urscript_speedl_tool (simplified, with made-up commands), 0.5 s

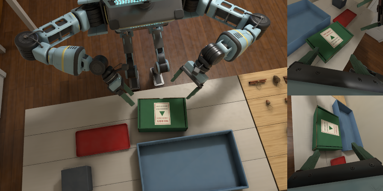R -93 935 353, 62 60 -51, 11 -70 -71, 102. L 138 931 398, -57 70 -42, -60 0 80, 100. Base. Camera 1104, -4 93 36, 100 4 0

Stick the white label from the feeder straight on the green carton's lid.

right: speedl(in_tool([-0.007, 0.004, -0.011, 0.00, 0.00, 0.00]), a=5)
right: rq_move(0)
left: speedl(in_tool([-0.005, -0.003, -0.015, 0.00, 0.00, 0.00]), a=5)
left: rq_move(0)
set_base([0.000, 0.000, 0.000])
